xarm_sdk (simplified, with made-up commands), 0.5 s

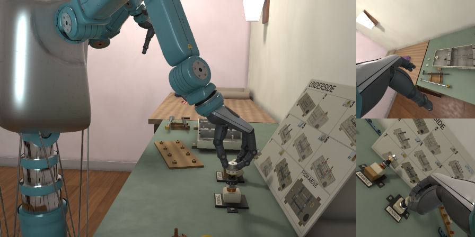R 159 -726 96, 0 0 -100, 75 -66 0, 14, tips 15 30 124, 25 59 125, 7 60 124. L 464 -91 347, 0 0 -100, -100 0 0, 96, tips 15 12 123, 21 -106 124, 4 -106 125. Base. Camera -416 -1132 332, 69 70 -19, 72 -70 2
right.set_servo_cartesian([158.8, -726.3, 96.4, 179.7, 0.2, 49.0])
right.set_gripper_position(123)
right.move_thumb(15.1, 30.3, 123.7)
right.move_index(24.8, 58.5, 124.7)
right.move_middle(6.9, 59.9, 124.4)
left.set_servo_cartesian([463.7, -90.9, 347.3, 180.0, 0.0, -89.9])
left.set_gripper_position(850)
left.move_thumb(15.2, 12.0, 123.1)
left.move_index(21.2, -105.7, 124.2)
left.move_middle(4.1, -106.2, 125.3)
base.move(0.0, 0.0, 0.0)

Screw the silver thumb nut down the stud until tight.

right.set_servo_cartesian([159.5, -727.1, 97.5, 180.1, -0.2, 21.3])
right.set_gripper_position(4)
right.move_thumb(18.0, 56.9, 112.9)
right.move_index(21.6, 46.7, 119.6)
right.move_middle(5.6, 48.4, 119.0)
left.set_servo_cartesian([463.9, -91.2, 347.3, 179.9, 0.0, -89.9])
